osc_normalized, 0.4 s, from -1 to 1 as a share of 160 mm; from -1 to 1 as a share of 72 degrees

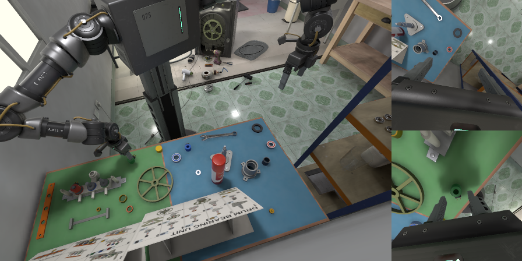R 218 -397 76, 0 0 -100, -92 -38 0, 51. L 564 288 384, 0 0 -100, 0 100 0, 110. Base. Camera 803 -338 852, -49 32 -81, 61 79 -6

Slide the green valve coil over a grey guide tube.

[0.003, 0.021, -0.071, -0.002, 0.001, 0.027, 0.07, 0.000, 0.000, 0.000, 0.000, 0.000, 0.000, -1.00, 0.000, 0.000, 0.000]
